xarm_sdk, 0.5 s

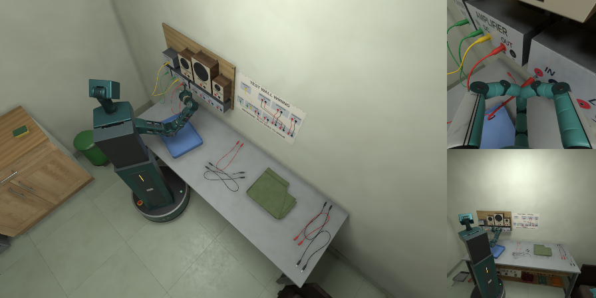R 344 -462 289, 80 -25 -55, -51 -77 -39, 1, tips 0 -9 137, 5 3 134, -9 5 137. Base. Camera -979 -355 1620, 50 -14 -86, -29 -96 0
arm.set_servo_cartesian([343.6, -462.4, 289.5, -144.7, -47.4, -61.2])
arm.set_gripper_position(4)
arm.move_thumb(0.0, -9.5, 137.3)
arm.move_index(5.0, 2.9, 133.9)
arm.move_middle(-9.3, 5.3, 137.4)
base.move(0.0, 0.0, 0.0)

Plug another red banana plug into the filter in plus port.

arm.set_servo_cartesian([348.8, -470.9, 289.6, -144.8, -47.4, -61.2])
arm.move_thumb(0.0, 5.5, 125.2)
arm.move_index(-8.1, -5.2, 121.8)
arm.move_middle(8.7, -5.7, 120.3)
